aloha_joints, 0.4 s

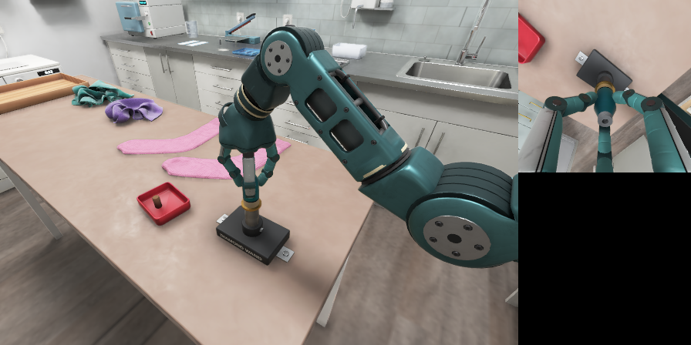R joints 10 46 80 9 -88 169, 646 -85 156, 0 0 -100, -100 -6 0, 27, tips 0 -21 152, 19 11 152, -19 11 152. Torso joints 845. Base. Camera 436 227 460, 42 -69 -60, -86 -51 -2
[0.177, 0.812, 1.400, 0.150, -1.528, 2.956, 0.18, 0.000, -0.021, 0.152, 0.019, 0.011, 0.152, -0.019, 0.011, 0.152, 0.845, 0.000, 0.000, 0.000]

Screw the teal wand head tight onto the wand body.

[0.193, 0.815, 1.392, 0.232, -1.543, 2.852, 0.22, 0.000, -0.025, 0.152, 0.023, 0.013, 0.152, -0.021, 0.012, 0.152, 0.845, 0.000, 0.000, 0.000]
